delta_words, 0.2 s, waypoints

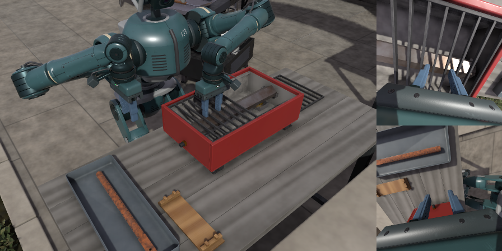R -184 575 784, 1 100 0, -61 1 79, 42. L 69 652 900, 0 100 0, -79 0 -62, 46. Base. Camera 799, -1 62 78, 100 2 0

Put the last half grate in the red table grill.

R right 0 L right 4 up 18 away 3 tipaway 0 B500500500
